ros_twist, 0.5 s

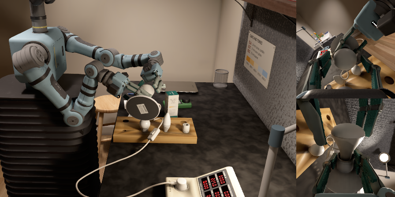R 479 -255 176, 84 -28 -46, 38 -31 87, 45. L 492 -190 197, -17 -94 -30, -84 30 -45, 84. Camera 495 -1289 646, 0 91 -40, 100 1 2

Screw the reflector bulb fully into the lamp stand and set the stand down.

right_twist: {linear: {x: 0.000, y: 0.000, z: 0.000}, angular: {x: 0.00, y: 0.00, z: 0.00}}
right_gripper: {position: 0.030}
left_twist: {linear: {x: 0.019, y: 0.104, z: 0.033}, angular: {x: 0.00, y: 0.00, z: 0.00}}
left_gripper: {position: 0.084}
